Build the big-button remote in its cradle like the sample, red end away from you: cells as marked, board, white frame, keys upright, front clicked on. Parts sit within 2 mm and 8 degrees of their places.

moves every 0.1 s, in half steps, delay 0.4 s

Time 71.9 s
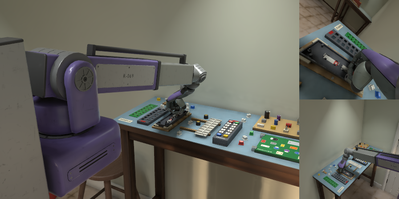C519 R525637577507600495420508560000t517542599i520553601m506533578r492529571l483531563e531579546

R498474578507570504500m500501502r500500501
R497490587508578502500l500501501
R497496591508584502500t500501500l500501502
R496498593511584502500
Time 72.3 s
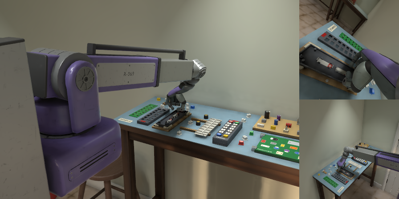C519 R525631581506600495428508569003t517532604i518564605m506535585r491531577l482531568e530574547

R496498593512584500500
R495498590511584497500
R495498587509582496500
R495498587509580496500
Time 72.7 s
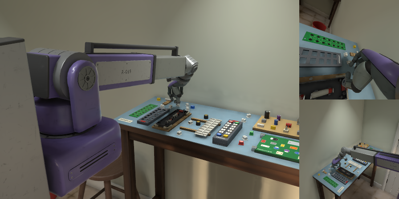C519 R524628597501600496470504595004t517531604i518564605m507536587r491531578l482532569e523572552

R495498576509568496500
R496500558508552495500
R497510533505532496500
R499522513502516497500
